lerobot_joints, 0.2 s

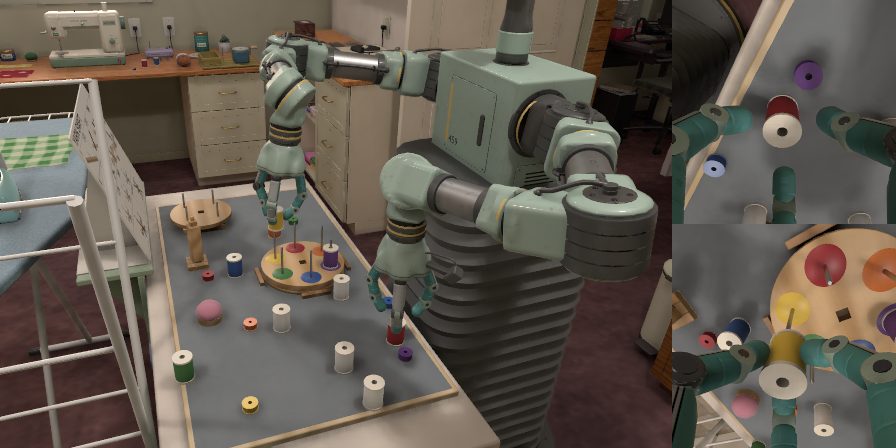R joints 98 18 -93 101 -124 104 107, 500 -29 138, 15 1 -99, -54 84 -7, 25, tips 0 -20 146, 18 11 146, -18 11 146. L joints 96 59 -102 133 -123 100 102, 366 261 75, 0 0 -100, 50 87 0, 51, tips 0 34 147, 29 -16 147, -29 -16 146. Torso joints 368. Base. Camera 723 910 638, -31 -82 -48, -94 34 2
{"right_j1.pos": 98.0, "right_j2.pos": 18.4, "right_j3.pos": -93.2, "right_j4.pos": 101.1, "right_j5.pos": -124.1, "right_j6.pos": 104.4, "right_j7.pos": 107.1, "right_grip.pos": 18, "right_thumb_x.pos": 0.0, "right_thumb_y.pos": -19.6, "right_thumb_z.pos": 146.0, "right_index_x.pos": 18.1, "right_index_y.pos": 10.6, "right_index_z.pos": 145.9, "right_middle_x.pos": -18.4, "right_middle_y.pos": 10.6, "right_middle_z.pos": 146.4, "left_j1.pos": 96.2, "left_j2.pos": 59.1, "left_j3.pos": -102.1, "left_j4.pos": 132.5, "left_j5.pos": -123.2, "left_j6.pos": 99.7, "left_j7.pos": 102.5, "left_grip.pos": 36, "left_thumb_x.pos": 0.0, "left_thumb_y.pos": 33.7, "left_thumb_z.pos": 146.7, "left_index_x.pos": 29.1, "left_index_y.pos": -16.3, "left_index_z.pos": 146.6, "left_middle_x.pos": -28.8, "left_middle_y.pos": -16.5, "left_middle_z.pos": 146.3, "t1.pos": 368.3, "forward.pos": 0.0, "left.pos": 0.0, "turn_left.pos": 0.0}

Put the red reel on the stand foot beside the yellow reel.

{"right_j1.pos": 98.0, "right_j2.pos": 18.6, "right_j3.pos": -93.2, "right_j4.pos": 100.9, "right_j5.pos": -124.1, "right_j6.pos": 104.2, "right_j7.pos": 106.7, "right_grip.pos": 8, "right_thumb_x.pos": 0.0, "right_thumb_y.pos": -10.2, "right_thumb_z.pos": 142.7, "right_index_x.pos": 7.2, "right_index_y.pos": 4.6, "right_index_z.pos": 140.8, "right_middle_x.pos": -6.7, "right_middle_y.pos": 3.8, "right_middle_z.pos": 140.9, "left_j1.pos": 96.2, "left_j2.pos": 58.8, "left_j3.pos": -102.0, "left_j4.pos": 132.6, "left_j5.pos": -123.2, "left_j6.pos": 99.8, "left_j7.pos": 102.8, "left_grip.pos": 36, "left_thumb_x.pos": 0.0, "left_thumb_y.pos": 33.8, "left_thumb_z.pos": 146.7, "left_index_x.pos": 29.4, "left_index_y.pos": -16.7, "left_index_z.pos": 146.5, "left_middle_x.pos": -28.8, "left_middle_y.pos": -16.6, "left_middle_z.pos": 146.3, "t1.pos": 368.3, "forward.pos": -0.1, "left.pos": 0.0, "turn_left.pos": 0.0}
